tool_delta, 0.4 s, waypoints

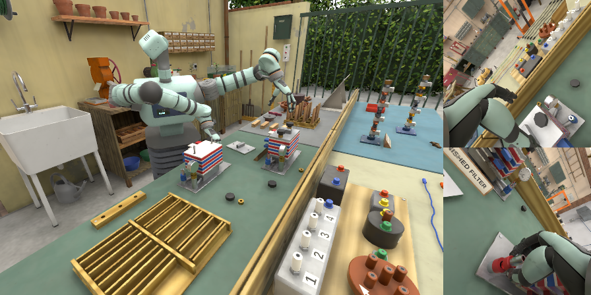R -52 471 929, -13 98 -12, 65 -1 -76, 14, tips 9 27 104, 20 55 105, 5 52 104. L 248 244 892, -10 99 11, -78 -15 61, 81, tips 13 10 103, 18 -89 104, 3 -90 105. Base. Camera 537, -1 44 90, 100 3 0

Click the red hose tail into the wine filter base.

R499499495500500500486t504521492i498487496m500491497 L500500500500500500500 B500500500
